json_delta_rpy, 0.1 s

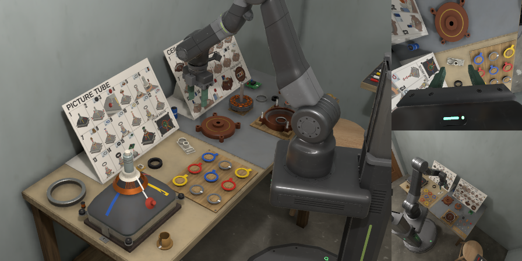R 466 -216 186, 0 1 -100, -81 58 0, 55. Base. Camera 152 1361 1198, 16 -80 -58, -98 -20 0

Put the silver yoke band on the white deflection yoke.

{"arm": {"position": {"x": -12.6, "y": -25.3, "z": -7.0}}}
